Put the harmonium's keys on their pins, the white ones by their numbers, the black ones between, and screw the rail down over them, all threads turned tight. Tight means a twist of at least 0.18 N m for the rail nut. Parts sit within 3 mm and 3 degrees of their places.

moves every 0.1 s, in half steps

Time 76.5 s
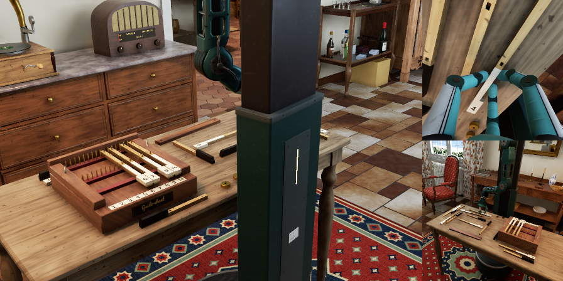C524 R544670600500600500564500423019t500483653i516509653m484509653e501583564

Rt500499500i496498500m500500501
R500504500i495497500m499500500
Ri495497499
Rt500505498i498499498m504498498
hold
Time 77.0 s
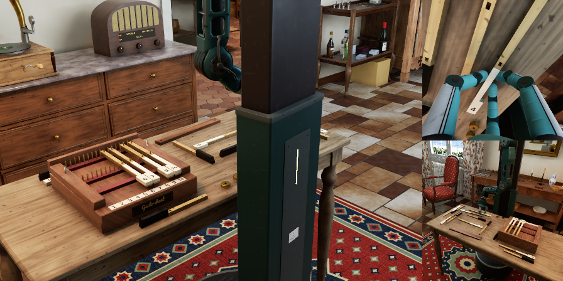C524 R544670600500600500564500423017t500481653i512507653m485509653e501583564

R500500500t500505499
R500494500t500503499
R500486500i499499500
R500474500i499499500
R500466500
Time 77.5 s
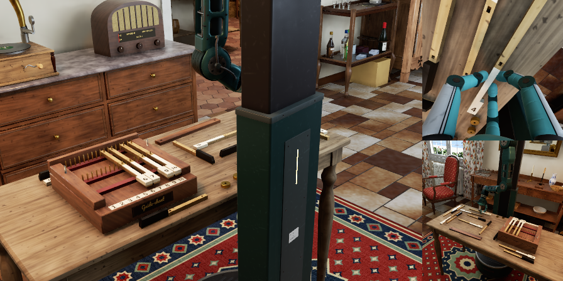C524 R544665600500600500564500423016t500482653i513508652m486508652e500583564

R500460500
R500464500
R500472500
R500482500i500498500m501498500
Rt500504499i500498500m501498500
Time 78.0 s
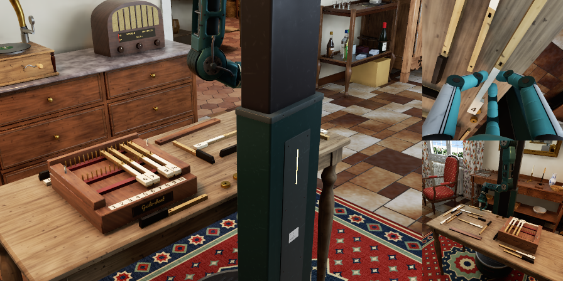C524 R544657600500600500564500423017t500482653i513508652m486508652e497582562

Ri499498499m501498499
Ri499498499m502498499
Ri499498499m502498499
R500502500i500498499m501498499
R497502501i500498499m501498499
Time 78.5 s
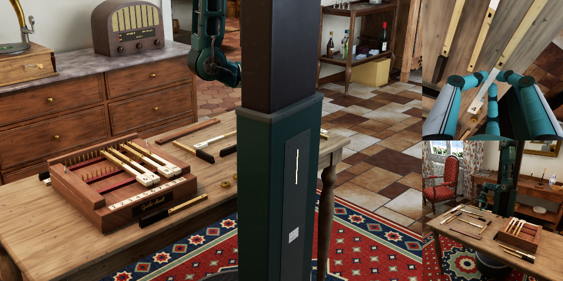C524 R544657600500600500564500423016t500482653i513508652m486508652e497582562

R487496505500490500500i500498499m501498499
R472492511500478500500i500498500m501498499
R454488518500466500500i499498500m501498499
R439486521500456500500i499498500m501498499
R427486527500450500500i499498499m501498499
